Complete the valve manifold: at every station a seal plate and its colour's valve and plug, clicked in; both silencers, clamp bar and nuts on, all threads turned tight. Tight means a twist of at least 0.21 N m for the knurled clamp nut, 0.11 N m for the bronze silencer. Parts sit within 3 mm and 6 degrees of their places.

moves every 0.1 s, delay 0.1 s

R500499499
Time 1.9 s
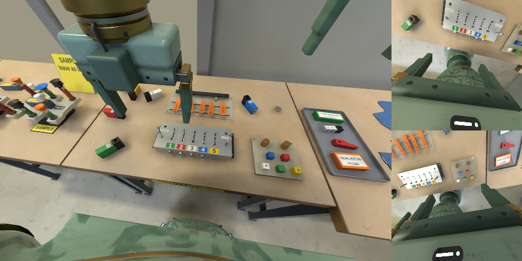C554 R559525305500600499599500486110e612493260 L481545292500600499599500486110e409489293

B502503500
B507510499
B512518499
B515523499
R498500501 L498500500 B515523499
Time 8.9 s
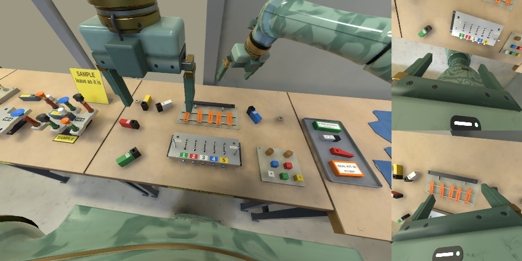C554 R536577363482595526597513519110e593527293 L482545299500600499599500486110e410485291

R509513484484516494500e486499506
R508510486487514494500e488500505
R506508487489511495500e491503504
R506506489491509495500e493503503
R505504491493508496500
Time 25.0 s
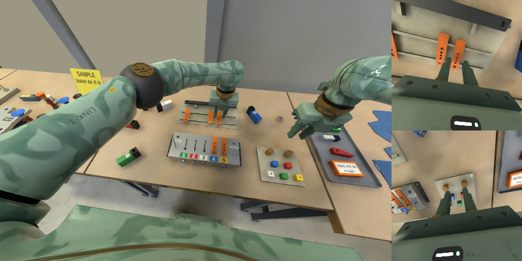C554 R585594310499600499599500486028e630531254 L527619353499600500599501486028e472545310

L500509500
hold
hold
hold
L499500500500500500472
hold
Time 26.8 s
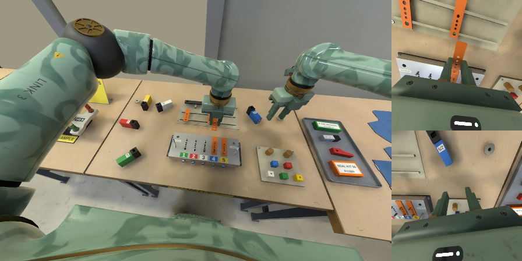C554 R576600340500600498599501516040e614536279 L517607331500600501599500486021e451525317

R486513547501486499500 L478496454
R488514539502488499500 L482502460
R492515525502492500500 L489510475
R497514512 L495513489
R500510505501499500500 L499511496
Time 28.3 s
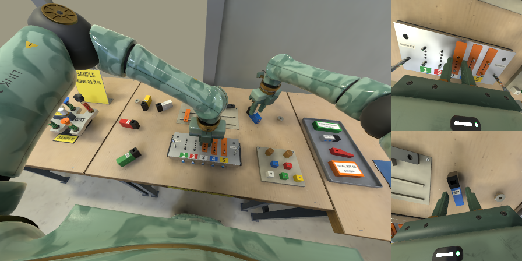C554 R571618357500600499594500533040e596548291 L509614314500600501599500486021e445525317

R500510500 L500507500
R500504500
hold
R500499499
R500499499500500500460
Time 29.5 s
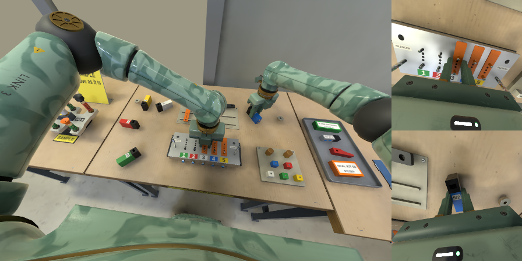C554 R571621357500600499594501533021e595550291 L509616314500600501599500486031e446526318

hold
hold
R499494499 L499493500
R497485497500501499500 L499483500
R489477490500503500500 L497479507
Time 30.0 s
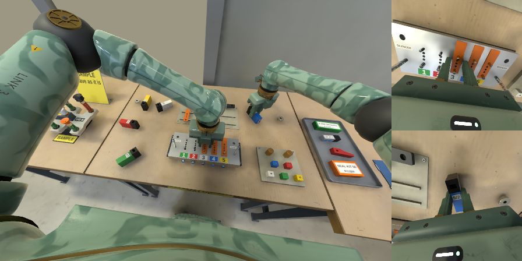C554 R570618357500600499594500533021e596548291 L509613314500600501599500486028e445524317

R477475480500506500500 L492481518
R467477472500509500500 L487487528499500501505
R462480468500510500500 L484492534
R459483465499511501500 L485495535500500500500
R458485464499511501500 L485496534
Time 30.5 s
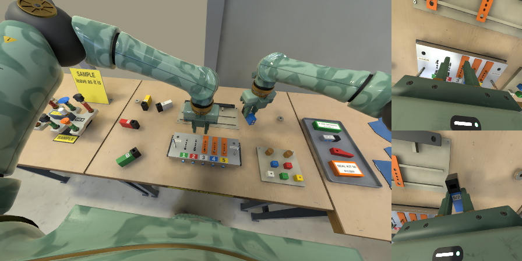C554 R554607343501600500598499518021e601540289 L503606329500600500599500486033e438523317

R457488463499511500500 L485498534
R456489463499511500500 L485499535
R456491463499511501500 L484499535
R457492463500512501500 L484500535500500500500
R459496464500511500500 L485502534
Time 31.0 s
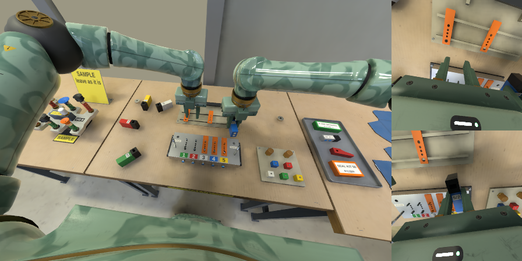C554 R529602322501600500600499495021e595533292 L494606350500600500599500485033e434527318

R462500467499510500500 L485504534
R472504476499507501500 L488507528
R484509486500504501500 L493512517
R494511494 L498511507
R498507497 L500507502
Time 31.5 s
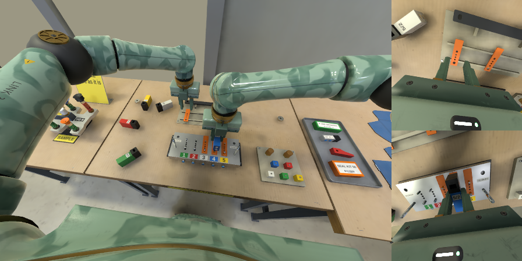C554 R519605314501600499599499486022e587532296 L489611360499600499599501485033e435533318

R499502499
R499500500500500500500
hold
hold
hold
R500501499 L500507499
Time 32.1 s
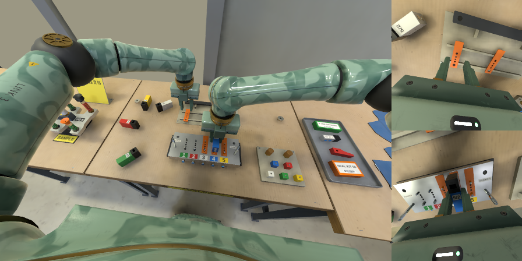C554 R519606314500600499599500486022e587533296 L489611360499600500599501485033e435534318

R500503499 L499515499
R500507499 L499520499
R500510500 L500519499
R500510499 L500515499
R500507500 L500509500
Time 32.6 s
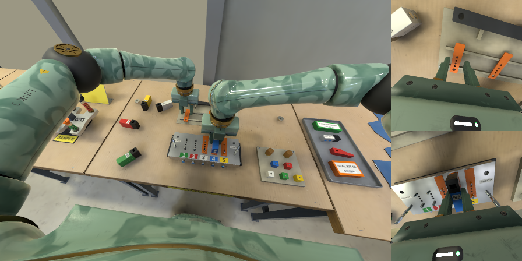C554 R519610313500600499599500486022e586535296 L489620360499600500599501486033e437540318

hold
hold
L500499499500500500467
hold
hold
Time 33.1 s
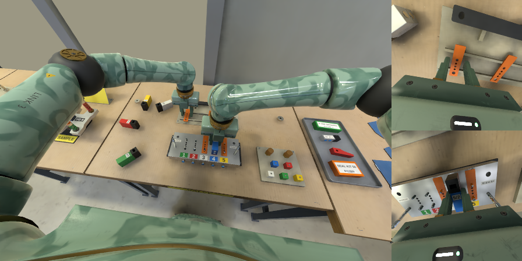C554 R519611314500600499599500486022e586536296 L489621360499600500599501485022e437540318

hold
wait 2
R500500499501501500510
R500500499501501500507
L500500500
hold
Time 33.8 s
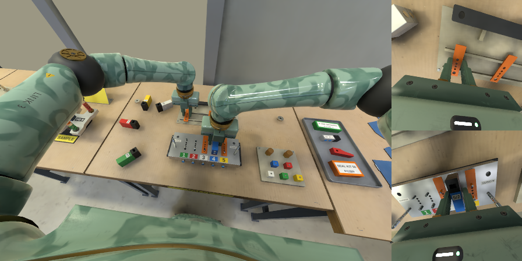C554 R519611313500600500599500485029e586536296 L489621360499600500599501486021e437540318

R500494500 L501495497
R500483500 L502487491
R503472498 L503482485e494481500
R508463496 L504482479
R519464493500499500506 L506484475
R532474489 L506486474
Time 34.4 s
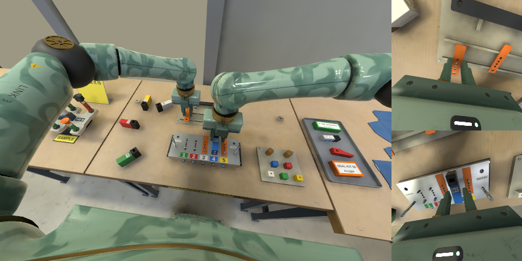C554 R521599313500600500599500485031e591526294 L491615353500600500599500486021e434532318

R542484485 L506486474
R545492484 L507487473
R546496484 L507488472
R546500484 L507489472
R546503484 L507490472
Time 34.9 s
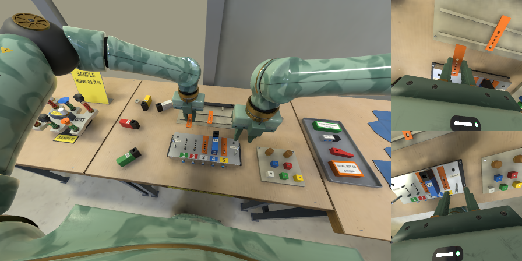C554 R543593305500600500599500486035e613523279 L494608339500600500599501486021e431525317

R546506484499499499500 L507491472
R545510484 L507492472
R544515485 L507494472
R538520487 L507499472
R531527489 L506505473
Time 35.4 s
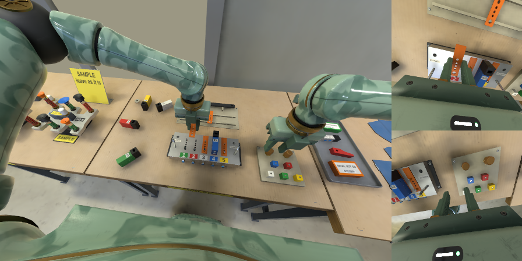C554 R567598297500600500599500487035e629530258 L498604325500600500599500486021e433519316

R520529493 L505511479
R509524497 L503515489
R501516499 L501514496
R499508500 L499509499
R500503500
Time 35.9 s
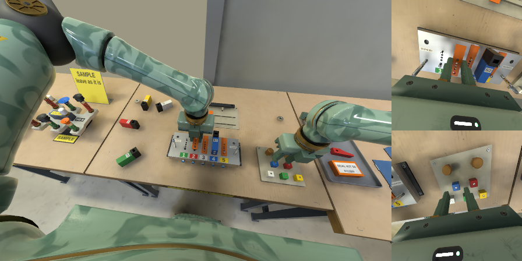C554 R573610294500600499599500487035e631536254 L500610317499600500599500485021e436522317

hold
hold
hold
R499506500500501500500 L500502500
R499513500 L500504500
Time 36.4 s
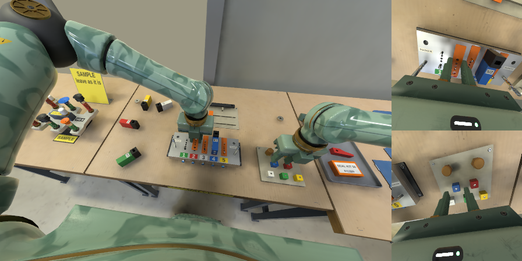C554 R573612295500600499599500486035e631537255 L500611317500600500599500486021e436523317

R500517500 L500508500
R500518500 L500510500
R500514500 L500511499
R500508500 L500508499
hold
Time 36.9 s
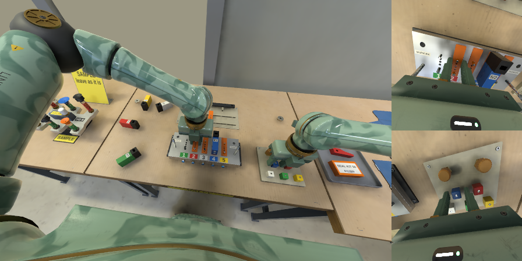C554 R573619295500600499599500486035e630540256 L500616317499600500599500485021e437526318

R500500499
hold
R500500499500500500466
hold
hold
hold
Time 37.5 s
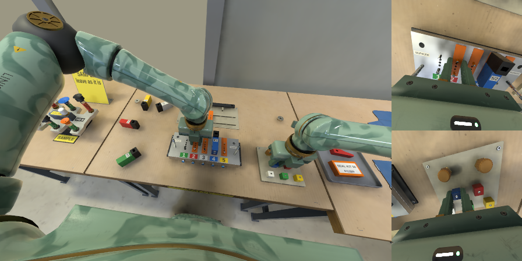C554 R574619295500600499599500486019e630540256 L500616317500600500599500485021e437526318

hold
hold
L500500500500500500510
L500500500500500500507
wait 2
R500494500 L500493499
R500484500 L500483499
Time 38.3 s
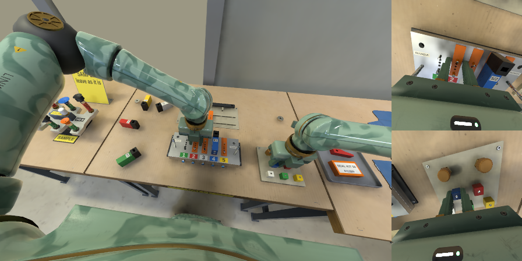C554 R574619295500600499599500486019e630540256 L500616317499600500599501485028e437526318

R496474501 L493477506500509500500
R491468503 L481477518500525500500
R484467507 L471481528500539500512
R479470510 L467487532500545500500
R476473511 L466491533500547501500
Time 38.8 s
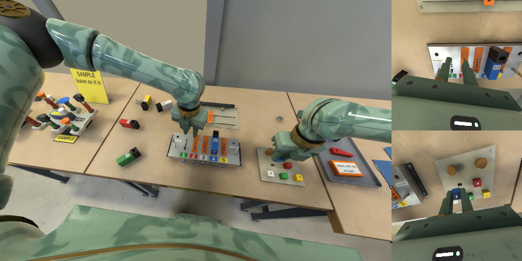C554 R569605297500600499599500486019e628533260 L491605326500600500585500447040e423524316

R473476512 L466493533500548501500
R471479513 L466495533500548501500
R470482514 L466496533500548500500
R469484514 L466497533500548500500
R468485514 L467497533501548500500
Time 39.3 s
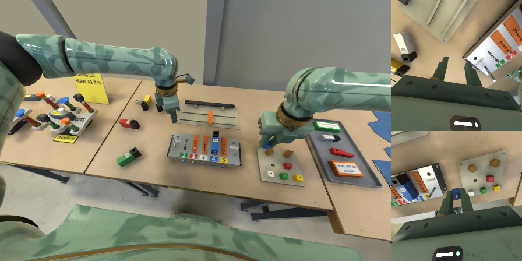C554 R554594304501600499599499486019e617525274 L473602344500600499514499401040e410532312

R467487514 L467497533501548500500
R467489515 L467498533501548501500
R467492516 L466500533501548501500
R467495516 L466501533500548500500
R466498515 L467502533500548500500
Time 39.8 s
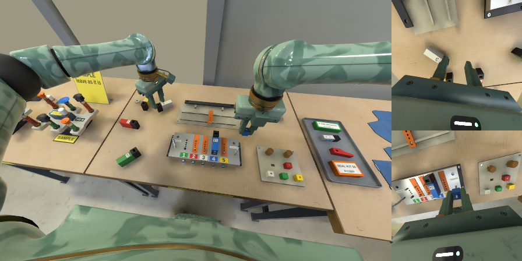C554 R535588313501600499599499486019e601520287 L453602363500600499426499433040e406540311

R466502515 L467502534501548500500e507509503
R469510514 L468505533501547500500e510508504
R474519512 L471508531501544500500
R483523508 L478511524501534501500
R492522504 L488513513502520501500
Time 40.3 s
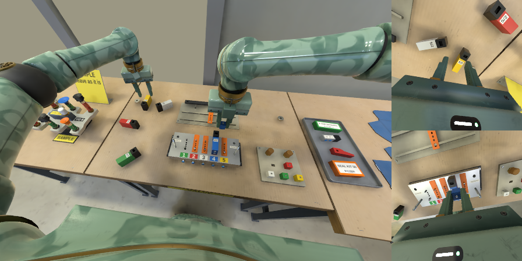C554 R520594320501600499599499486019e587524295 L437605379499600498400499505040e412545313

R498516500 L496511505502509500500
R501508499 L500507502
R501503499 L501503501
hold
hold
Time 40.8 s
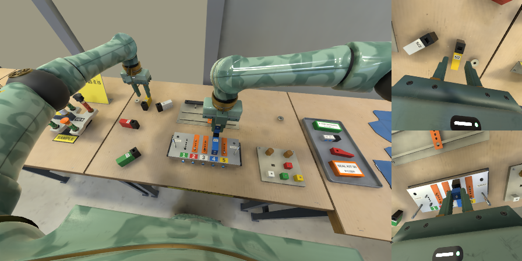C554 R520599320500600499599499486019e586527296 L436609381499600499401499513040e413548313

hold
R500502500 L500507500
R501504500 L500517500500500501500
R501506500 L500523500
R500507500 L500523500
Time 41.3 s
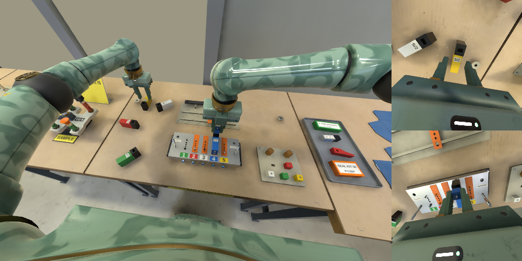C554 R520601320500600499599499486019e586528296 L436615381498600499401499513040e415550313

R500507500 L499517500
R500508500 L500510500500500500460
R501510500
R501510500
R501508500 L500501501
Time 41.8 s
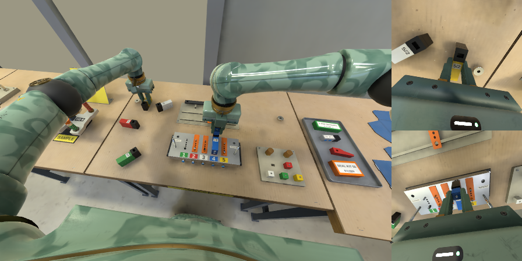C554 R520603321500600499599499486019e586530297 L436620381498600499401499513022e417553313

hold
hold
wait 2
R500503500 L500501500
R500500500500501500510
R500499500500501500507
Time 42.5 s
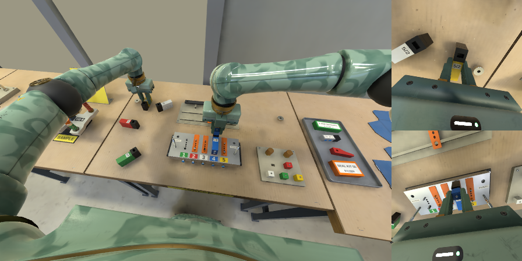C554 R520603321501600499599499486029e586530297 L436620381499600499401499513022e417553313

R500498500 L500499500
R500492499 L500490500
R501485499 L501479499500499500500
R506478496 L508468493500493500500
R513476492 L517463487500484500500e486479497
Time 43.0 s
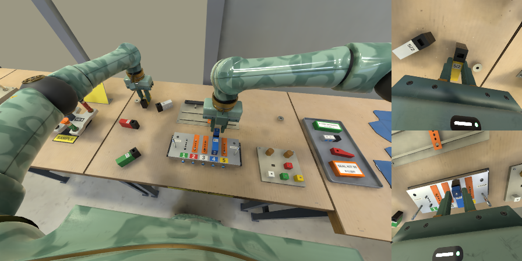C554 R521597320500600499599499485026e587526295 L437613380499600499400499509022e414550313

R522482487 L527467479500474500500e486479497
R529490483500501500508 L535474473500466500500e489482497
R532497482 L540481470500462500500e495484500
R532500482500501500500 L541484470500461499500e499483501
R531502482 L541486470499461499500
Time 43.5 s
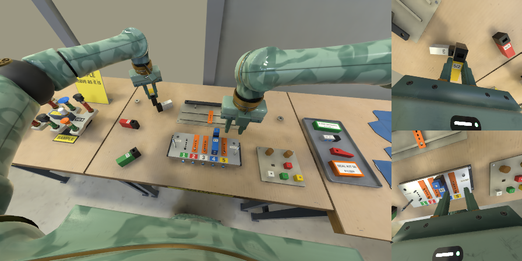C554 R535592312500600500599500484034e602522287 L455600367499600501413499451022e409540312

R532502482499501500500 L542486469499459499500
R532503482 L542487469500459500500
R532504482500501500500 L542489469500460500500
R531505482500501499500 L542490469500460500500
R531505482500501499500 L542490468499459499500
